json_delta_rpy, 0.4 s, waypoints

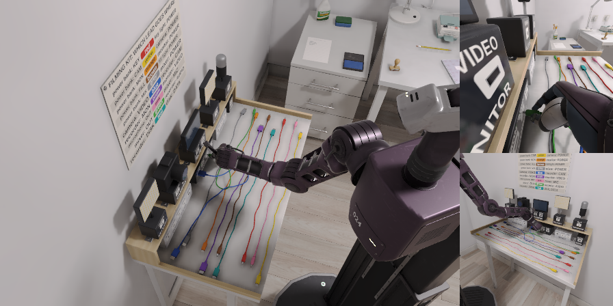R 274 -629 829, 46 -42 -78, -80 -58 -16, 0, tips 9 36 102, 13 52 105, 6 38 53, -8 36 48, -18 34 44. Base. Camera 555 289 2048, -22 -58 -78, -93 36 0

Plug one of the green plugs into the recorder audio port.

{"arm": {"position": {"x": -3.4, "y": 1.4, "z": -1.9}, "rotation": {"roll": -0.2, "pitch": -0.4, "yaw": 0.4}, "grip": 0.01, "thumb": {"thumb_x": 10.8, "thumb_y": 22.1, "thumb_z": -12.1}, "index": {"index_x": 6.1, "index_y": -28.6, "index_z": -14.2}, "middle": {"middle_x": 0.0, "middle_y": 0.0, "middle_z": -0.1}, "ring": {"ring_x": -1.0, "ring_y": 0.9, "ring_z": -0.9}, "little": {"little_x": 0.0, "little_y": 0.9, "little_z": -0.9}}, "base": {"forward": 0.2, "left": 0.2, "turn_left": 0.0}}
